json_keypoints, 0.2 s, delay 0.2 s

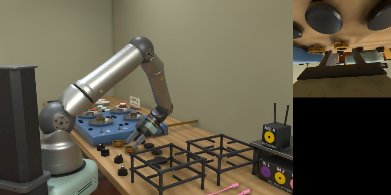R 421 -79 890, -54 52 -66, -70 -72 0, 64. Base. Camera -657 -598 1307, 91 38 -17, 38 -93 -1
{"arm": {"points": [485.5, -141.8, 968.8, 449.9, -48.8, 889.8, 391.6, -109.0, 889.7]}, "base": [0.0, 0.0, 0.000]}

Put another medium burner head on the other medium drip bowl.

{"arm": {"points": [485.9, -140.8, 949.9, 449.8, -48.1, 870.8, 391.5, -108.3, 871.3]}}
